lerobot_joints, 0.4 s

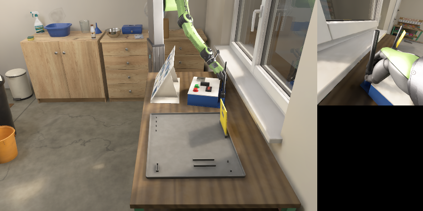R joints -28 58 43 -8 134, 200 -778 92, 44 -12 -89, -7 -99 10, 21, tips 15 28 124, 24 63 126, 6 64 125, -10 40 66. Torso joints 846. Base. Camera -602 -2279 825, 19 85 -49, 97 -23 -2
{"j1.pos": -27.7, "j2.pos": 57.9, "j3.pos": 42.9, "j4.pos": -7.7, "j5.pos": 134.2, "grip.pos": 21, "thumb_x.pos": 15.2, "thumb_y.pos": 28.0, "thumb_z.pos": 124.5, "index_x.pos": 24.3, "index_y.pos": 63.1, "index_z.pos": 125.7, "middle_x.pos": 6.0, "middle_y.pos": 64.1, "middle_z.pos": 125.3, "ring_x.pos": -9.8, "ring_y.pos": 40.2, "ring_z.pos": 65.8, "t1.pos": 846.3, "forward.pos": 0.0, "left.pos": 0.0, "turn_left.pos": 0.0}

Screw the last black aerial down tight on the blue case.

{"j1.pos": -28.1, "j2.pos": 58.0, "j3.pos": 45.5, "j4.pos": -12.8, "j5.pos": 137.1, "grip.pos": 2, "thumb_x.pos": 18.2, "thumb_y.pos": 57.4, "thumb_z.pos": 113.3, "index_x.pos": 22.1, "index_y.pos": 49.6, "index_z.pos": 120.5, "middle_x.pos": 6.1, "middle_y.pos": 52.1, "middle_z.pos": 119.3, "ring_x.pos": -9.8, "ring_y.pos": 40.2, "ring_z.pos": 62.8, "t1.pos": 846.2, "forward.pos": -0.1, "left.pos": 0.0, "turn_left.pos": 0.0}
